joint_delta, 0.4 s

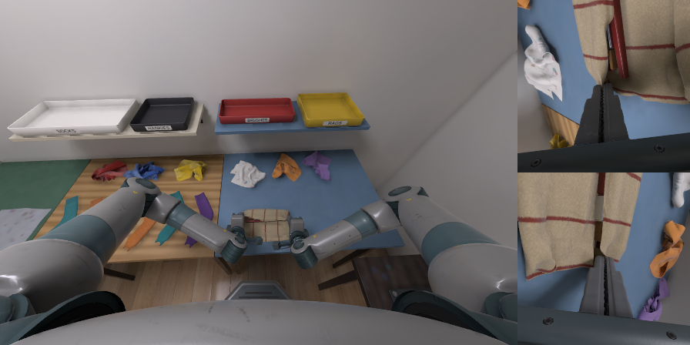R joints 52 31 -124 118 -14 -90 30, 463 -147 29, 74 0 -67, 67 0 74, 2. L joints 54 21 -125 113 -7 -92 32, 479 81 28, 74 0 -67, -67 0 -74, 2. Torso joints 869. Base. Head 0 52. Camera 130 -1 807, 62 0 -79, 0 -100 0

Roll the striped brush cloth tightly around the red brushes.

R500501500501500499500515 L500501499502500499500510 B500500500 E500500
